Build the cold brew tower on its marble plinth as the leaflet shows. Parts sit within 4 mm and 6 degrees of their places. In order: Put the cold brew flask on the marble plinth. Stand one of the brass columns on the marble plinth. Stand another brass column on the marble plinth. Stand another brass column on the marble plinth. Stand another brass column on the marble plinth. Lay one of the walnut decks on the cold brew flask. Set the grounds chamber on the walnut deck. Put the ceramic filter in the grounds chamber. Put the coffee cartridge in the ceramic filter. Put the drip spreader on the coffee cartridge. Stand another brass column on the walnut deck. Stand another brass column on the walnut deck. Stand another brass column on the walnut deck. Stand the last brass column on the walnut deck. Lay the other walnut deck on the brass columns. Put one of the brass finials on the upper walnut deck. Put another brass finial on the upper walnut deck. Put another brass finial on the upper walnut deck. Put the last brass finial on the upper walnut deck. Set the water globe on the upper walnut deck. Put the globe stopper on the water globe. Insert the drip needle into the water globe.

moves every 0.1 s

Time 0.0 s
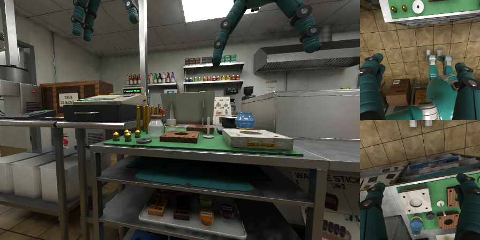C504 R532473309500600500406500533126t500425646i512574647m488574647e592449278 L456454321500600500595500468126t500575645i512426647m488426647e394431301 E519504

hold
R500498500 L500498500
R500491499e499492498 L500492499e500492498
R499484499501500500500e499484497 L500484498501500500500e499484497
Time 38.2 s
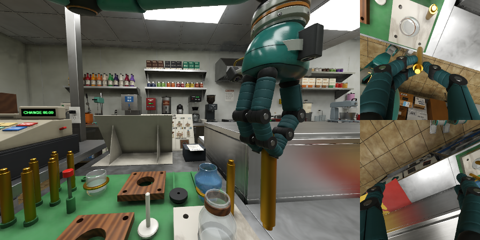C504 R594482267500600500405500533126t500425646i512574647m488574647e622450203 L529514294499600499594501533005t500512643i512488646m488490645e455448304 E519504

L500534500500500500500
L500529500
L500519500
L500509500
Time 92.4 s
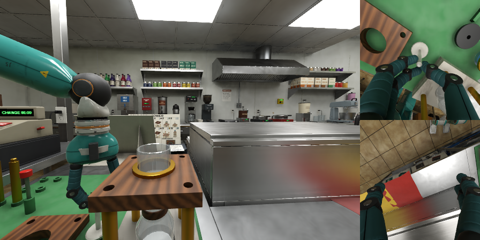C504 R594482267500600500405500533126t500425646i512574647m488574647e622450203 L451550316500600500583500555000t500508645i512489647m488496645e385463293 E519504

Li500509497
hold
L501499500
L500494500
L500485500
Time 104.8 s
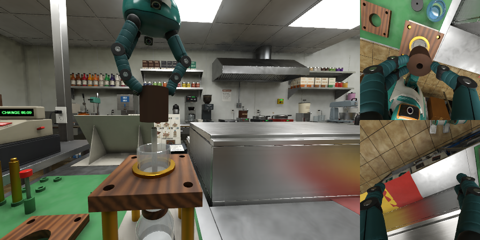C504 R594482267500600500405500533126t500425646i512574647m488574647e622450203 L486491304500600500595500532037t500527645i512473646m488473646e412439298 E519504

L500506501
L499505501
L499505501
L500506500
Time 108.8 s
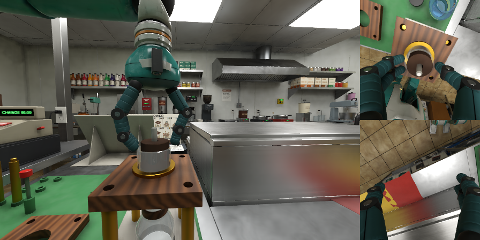C504 R594482267500600500405500533126t500425646i512574647m488574647e622450203 L486513305500600500595500532058t500537645i512463646m488463646e411448302 E519504

Li500496500m500496500
hold
L500496500i500501500e501495498
L500490500
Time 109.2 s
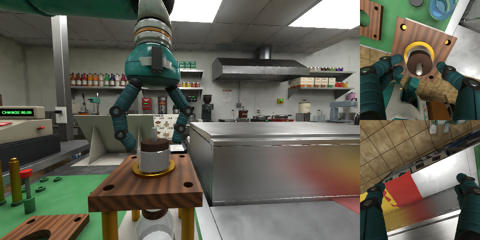C504 R594482267500600500405500533126t500425646i512574647m488574647e622450203 L486512304500600500595500532062t500539645i512460646m488461646e411448302 E519504

L500485500
L500484500
L500488500
hold
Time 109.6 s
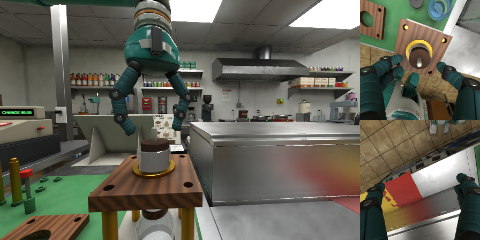C504 R594482267500600500405500533126t500425646i512574647m488574647e622450203 L486507305500600500595500532062t500539645i512461646m488461646e411445301 E519504

L500499500
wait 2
Lt500502501i500499501m500499501
Lt500511503i500490502m500490502
Lt500523503i500480502m500480502
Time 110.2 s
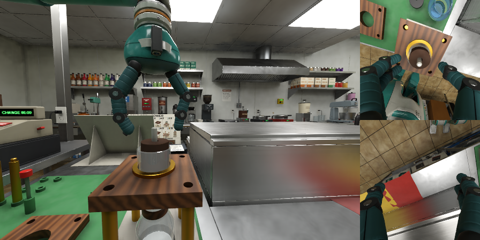C504 R594482267500600500405500533126t500425646i512574647m488574647e622450203 L486506304500600500595500532074t500546647i512455648m488455648e411445301 E519504

Lt500527501i500471500m500471500
Lt500522499i500478499m500479499
Li500484498m500484498
Lt500509497
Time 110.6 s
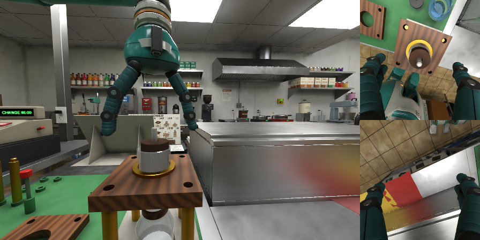C504 R594482267500600500405500533126t500425646i512574647m488574647e622450203 L486506304500600500595500532126t500572647i512428647m488428647e411445301 E519504

Lt500505498m500496499
Lt500502499
hold
L502500501500501500500 B500500502
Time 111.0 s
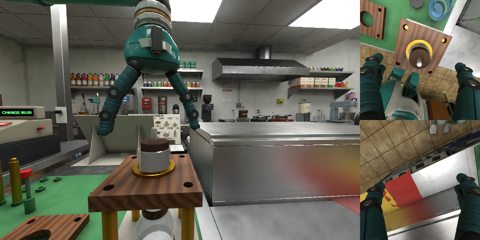C504 R594482267500600500405500533126t500425646i512574647m488574647e622450203 L486506305500600500595500532126t500575646i512426647m488426647e411445301 E519504

L503500501 B500500504
L505500500500501500500 B500500507
L506500499500502500500 B500500509
L507500500500503500500 B500500510
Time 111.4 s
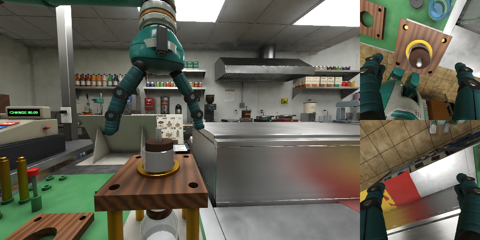C504 R594482267500600500405500533126t500425646i512574647m488574647e622450202 L488506305500600500596500529126t500575646i512426647m488426647e414445302 E519504

L509500500500503500500 B500500512
L510500500500502500500 B500500514
L511500500500503500500 B500500516
L512500500500504500500 B500500517
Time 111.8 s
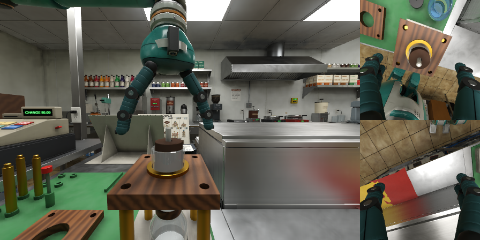C504 R594482267500600500405500533126t500425646i512574647m488574647e622450202 L493507305500600500597500525126t500575646i512426647m488426647e418445303 E519504

L514500499500504500500 B500500519
L514500499500504500500 B500500520
L515500499500504500500 B500500521
L516500498500504500500 B500500522
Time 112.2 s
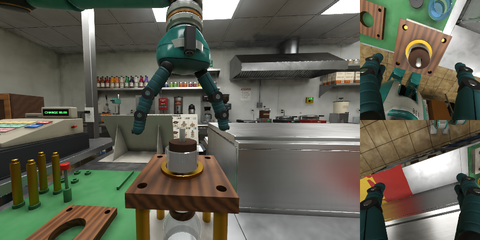C504 R594482267500600500405500533126t500425646i512574647m488574647e622450202 L499507304500600499598500519126t500575646i512426647m488426647e425446305 E519504

L516500498501505500500 B500500523
L516500498501505500500 B500500523
L516500497500505500500e516497500 B500500524
L516500497500504500500 B500500524
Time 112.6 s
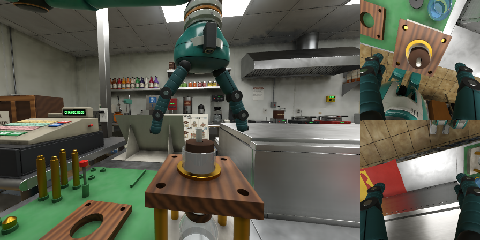C504 R594482267500600500405500533126t500425646i512574647m488574647e622450201 L506506303499600500599501512126t500575646i512426647m488426647e432445305 E519504

L516500497500504499500 B500500524
L516500497500505499500 B500500523
L516500497500505500500 B500500523
L515500496500504500500 B500500522
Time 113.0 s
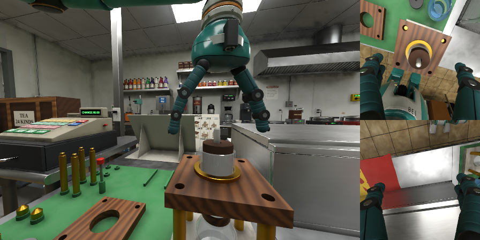C504 R594482267500600500405500533126t500425646i512574647m488574647e622450201 L513507302500600500600500505126t500575646i512426647m488426647e439445305 E519504

L514500496500504500500 B499500521
L513500496500504500500 B499500520
L513500496500504500500 B500500519
L512500496500504500500 B500500517
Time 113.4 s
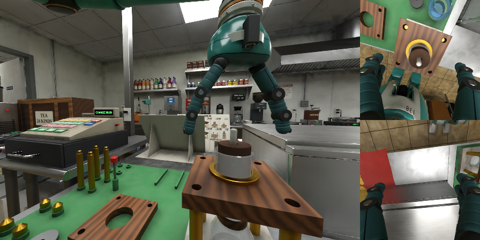C504 R594482267500600500405500533126t500425646i512574647m488574647e622450202 L519506300500600500600500499126t500575646i512426647m488426647e445446305 E519504

L511500497500503500500 B500500516
L509500496500503500500 B500500514
L508499497 B500500512
L507500498500502500500 B500500511
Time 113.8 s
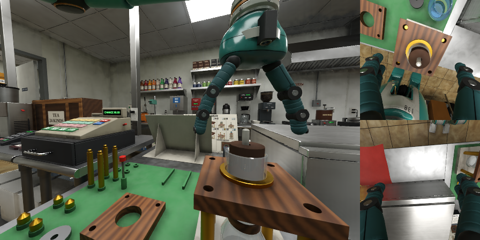C504 R594482267500600500405500533126t500425646i512574647m488574647e622450202 L523506299499600500600501495126t500575646i512426647m488426647e449446304 E519504

L505500498 B500500509
L504500498500501499500 B500500506
L503500499500501499500 B500500504
hold
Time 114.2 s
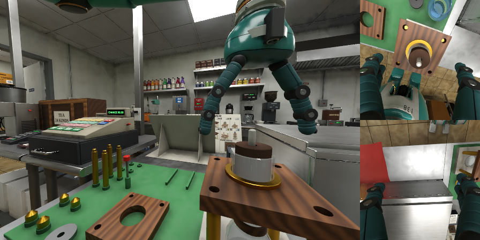C504 R594482267500600500405500533126t500425646i512574647m488574647e622450203 L525506298500600500600500493126t500575646i512426647m488426647e450446304 E519504

hold
hold
E491502
E470508
E449513
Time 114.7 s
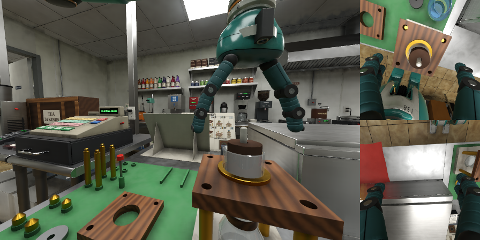C505 R592481274500600500403500526126t500425646i512574647m488574647e623450211 L520506300500600500600500500126t500575646i512426647m488426647e445446301 E515505

E442515
E457511
hold
hold
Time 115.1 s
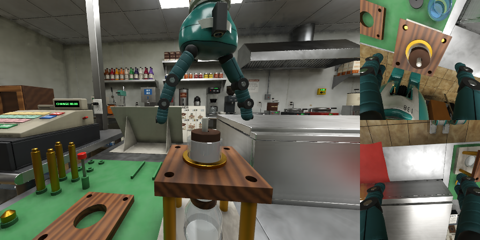C507 R582480290500600500400500509126t500425646i512574647m488574647e624449233 L507505302500600500598500517126t500575646i512426647m488426647e434445290 E505507

hold
hold
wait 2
L499497501t500497500i500504500m500503500
L497494502t500488500i500512500m500512500
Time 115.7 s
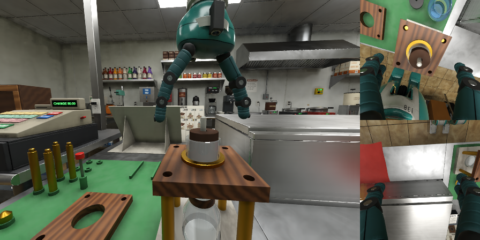C507 R582480290500600500400500508126t500425646i512574647m488574647e624449234 L506504303500600500598500518126t500573646i512429647m488428647e433445290 E505507

L491494505500498500500
L484498508500496500500t500490499i500510499m500510499
L476505510500494500500t500493499i500510499m500510499
L471510510500493500500t500494500i500511500m500511500
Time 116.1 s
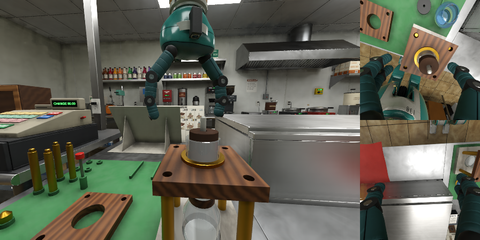C507 R582480290500600500400500508126t500425646i512574647m488574647e624449234 L498505306500600500597500525099t500559645i512443647m488443646e427445289 E505507

L467514509500492500500t500495500i500512500m500512500
L466517508500492500500t500494500i500512499m500512498
L466518506500492500500t500493500i500511495m500512494
L466518505500492500500t500492500i500512490m500512490
